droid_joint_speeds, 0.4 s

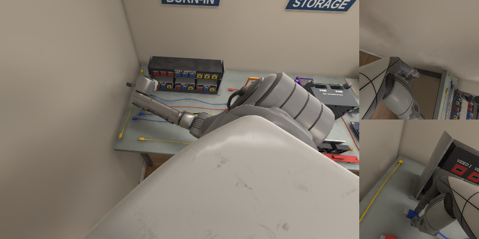R joints 17 16 -14 82 -15 -77 84, 657 -370 49, 18 9 -98, 48 -88 1, 3, tips 16 36 134, 18 63 136, 7 48 68, -11 46 60. L joints -34 56 -51 109 27 28 119, 206 228 51, 33 -93 15, -67 -11 74, 104, tips 9 10 133, 25 -112 135, 6 -113 135, -11 -113 131. Torso joints 912. Base. Head -47 59. Camera 100 -49 751, 36 -38 -85, -73 -69 0

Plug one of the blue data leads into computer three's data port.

[-0.20, -0.07, 0.17, 0.29, -0.23, -0.47, 0.37, 1.00, 0.002, 0.017, -0.015, 0.006, -0.015, -0.017, 0.000, 0.000, 0.000, 0.000, 0.000, 0.000, 0.00, 0.00, 0.00, 0.00, 0.00, 0.00, 0.00, 0.00, 0.000, 0.000, 0.000, 0.000, 0.000, 0.000, 0.000, 0.000, 0.000, 0.000, 0.000, 0.000, -0.001, 0.000, 0.000, 0.000, 0.00, 0.00]
